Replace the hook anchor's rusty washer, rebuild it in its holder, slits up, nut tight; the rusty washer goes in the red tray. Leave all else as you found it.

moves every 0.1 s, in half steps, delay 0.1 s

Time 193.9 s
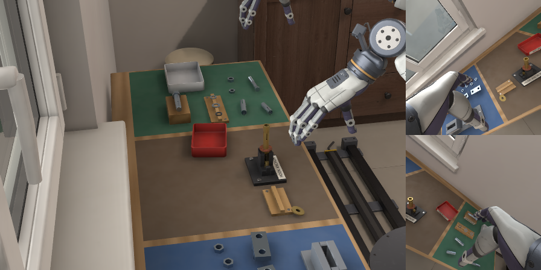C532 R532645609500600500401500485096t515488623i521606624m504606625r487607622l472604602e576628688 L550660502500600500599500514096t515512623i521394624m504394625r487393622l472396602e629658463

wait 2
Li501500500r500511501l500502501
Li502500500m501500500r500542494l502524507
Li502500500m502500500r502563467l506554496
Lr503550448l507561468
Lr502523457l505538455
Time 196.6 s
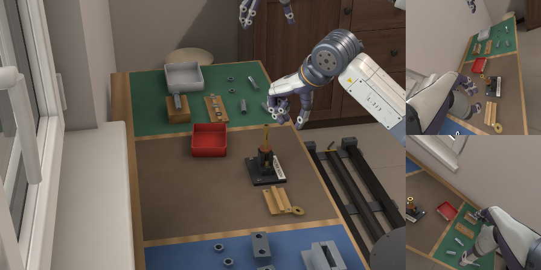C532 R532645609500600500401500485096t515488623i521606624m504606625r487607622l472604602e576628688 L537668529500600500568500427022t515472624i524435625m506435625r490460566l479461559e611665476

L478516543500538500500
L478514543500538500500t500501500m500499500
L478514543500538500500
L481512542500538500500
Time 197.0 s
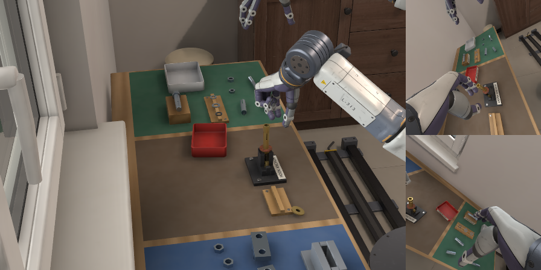C532 R532645609500600500401500485096t515488623i521606624m504606625r487607622l472604602e576628688 L532672538500600500546500411025t515474625i524433625m507433625r490460567l479461560e603665484

L481512537500538500500
L484510532500538500500
L486510527500538500500
L491508522500538500500
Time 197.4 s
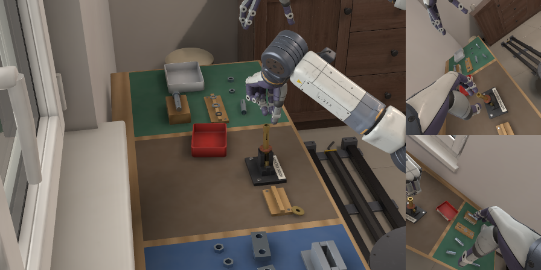C532 R532645609500600500401500485096t515488623i521606624m504606625r487607622l472604602e576628688 L529674545500600500520500402025t515473624i524433625m507433625r490460567l479461560e596664493

L492506516500538500500
L495502511500528500500
hold
hold
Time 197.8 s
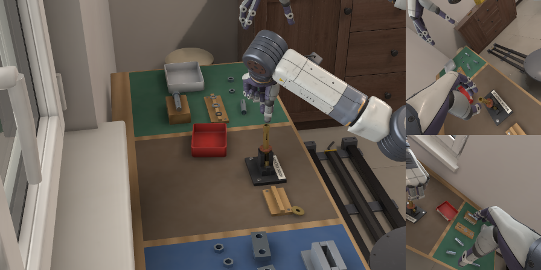C532 R532645609500600500401500485096t515488623i521606624m504606625r487607622l472604602e576628688 L527675549500600500495500400025t515473624i524433625m507433625r490460567l479461560e591661501

L501500498500500500500
hold
hold
L499514502
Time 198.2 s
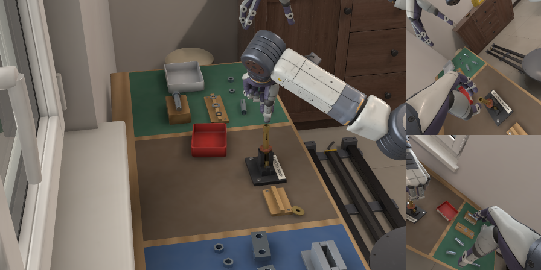C532 R532645609500600500401500485096t515488623i521606624m504606625r487607622l472604602e576628688 L527675549500600500494500400025t515473624i524433625m507433625r490460567l479461560e591661501

L496526503t500496500i500504500m500504500
L497536501t501496499i500501500m500502499r500500499l500500499e505514496
L497534501t500497500i500503500m500503500e508514493
L500528500t500496500i500501500m500502500
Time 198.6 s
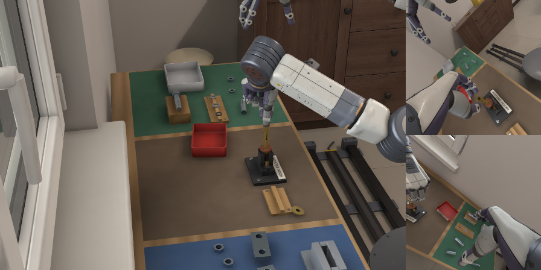C532 R532645609500600500401500485096t515488623i521606624m504606625r487607622l472604602e576628688 L526680550500600500494500400020t515471624i524435625m507435625r490460566l478461560e591663501

L500520500t500500501m500501501l501500500
Lt500496499i500502499m500502499
L500504500t500501500i500501500m499500500
Lm500499500
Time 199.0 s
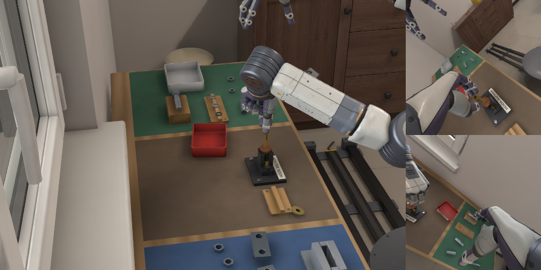C532 R532645609500600500401500485096t515488623i521606624m504606625r487607622l472604602e576628688 L526684550500600500494500400017t515468624i524437625m507437625r490460566l479461559e592665501

Lt500498501i500502501m500504501
Li500504500
L500502500t500495500i500505500m500505500
Lt500494500i500505500m500506500
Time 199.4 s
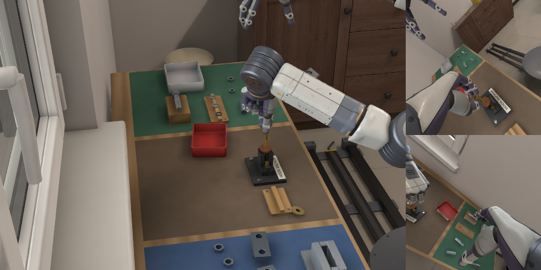C532 R532645609500600500401500485096t515488623i521606624m504606625r487607622l472604602e576628688 L526684550500600500494500400011t515466625i524440625m506441626r490460566l479461559e592665501

Lt500499500i500499500m500506500
L500500500t500497499i500501499m500501499
Lt501491497i499504499m500502498r500500499l500500499
Lt501487495i499507498m500503497r500500497l500500497
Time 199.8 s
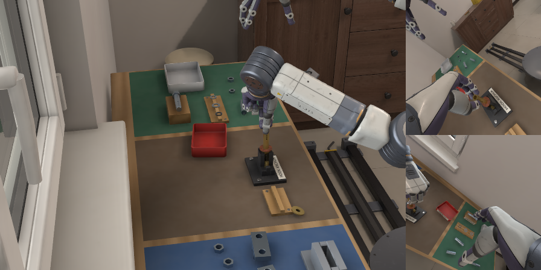C532 R532645609500600500401500485096t515488623i521606624m504606625r487607622l472604602e576628688 L526684550500600500494500400009t515466625i524440625m506443626r490460566l479461559e592665501

Lt501489496
Lm499505498r500500497l501500497
Lt501489497r500500497l501499498
Ll501499498
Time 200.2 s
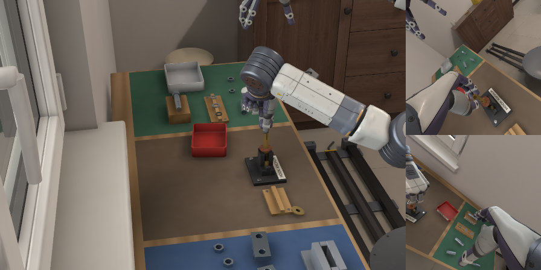C532 R532645609500600500401500485096t515488623i521606624m504606625r487607622l472604602e576628688 L526684550500600500494500400007t515464624i524441625m506444625r490460562l479461556e592665501

Lr500500497l500500498
L500500500500498500500i498507498l500500498
L500500500500486500500t501488496r500499497l500500498
L500500500500470500500l500499498
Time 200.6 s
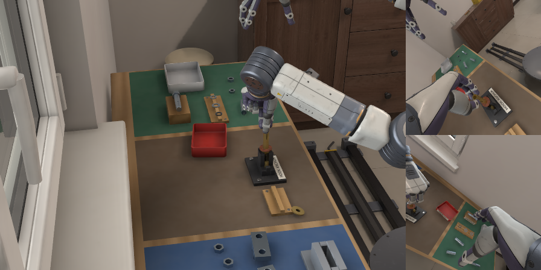C532 R532645609500600500401500485096t515488623i521606624m504606625r487607622l472604602e576628688 L526684550500600500496500400006t515464624i524441626m506444625r491460559l479460553e592665500

L500500500500436500500
L501500498499404502500t502487496i499508497m500505497r499499499l500499499
L503500499499386502500t503487496l500499499
L502500501500382500500t503486495i498509497m500506497r499499499
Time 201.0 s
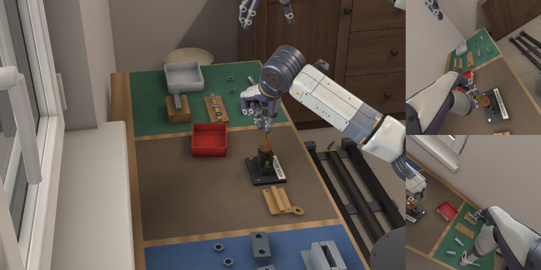C532 R532645609500600500401500485096t515488623i521606624m504606625r487607622l472604602e576628688 L526684549500600499545499411006t514464624i524442625m506444625r490459557l479459552e597669493

L501500503502382501500i498508497r500499499
L501500503502382501500
L499500502500382500500t504486495r500499499
L498500504500382500500
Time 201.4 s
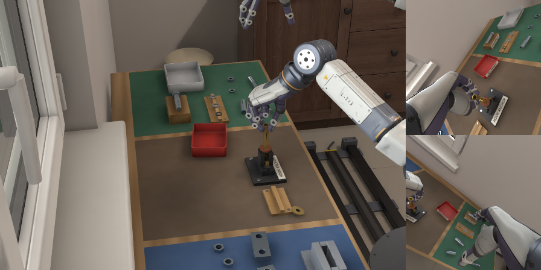C532 R532645609500600500401500485096t515488623i521606624m504606625r487607622l472604602e576628688 L527684550500600500596500472006t514464624i524442625m506444625r490458556l478458551e602671488

L498500504500382500500
L498500504500382500500e449472568
L499500502498388499500e451442560
L499500502496396498500e455394549
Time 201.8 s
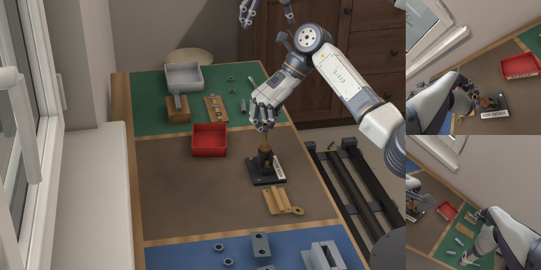C532 R532645609500600500401500485096t515488623i521606624m504606625r487607622l472604602e576628688 L527684550499600501586500551006t515464624i524442625m506444625r490457556l478458551e594669498

Re500500500 L499500502499396497500e462354548
L498500499499390497500e472340564
L498498495498402499500e479380572
L497498496499432502500t503486496m500505498e491428554
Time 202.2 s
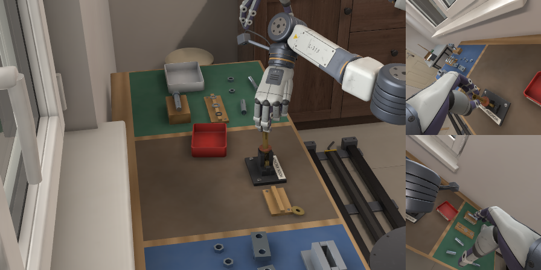C532 R532645609500600500401500485096t515488623i521606624m504606625r487607622l472604602e576628688 L527684551500600500529500596006t515464624i524442625m506444625r490457556l478458551e587643509

L499498497500472500500t501493498i499504499m500502499e499460524
L499498497500508500500t500501500i500499500m500500499e507466499
L498498499500548500500t500502500i500497500m500498500e519454472
L500500500500586500500t500504500i500496500m500496500e534450439
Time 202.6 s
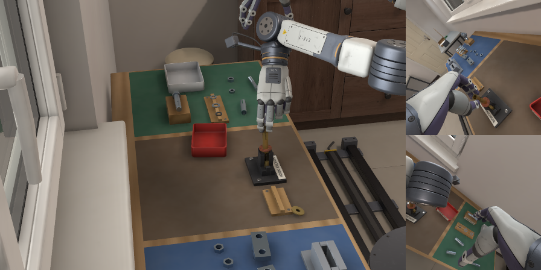C532 R532645609500600500401500485096t515488623i521606624m504606625r487607622l472604602e576628688 L526684550500600500516500599009t514466624i524441625m506443625r490457556l478458551e586632515

L501500498501610498500
L503502499501616498500
L501500498501618498500
L501500498502618501500t501500500m500498500r500502502l500501501
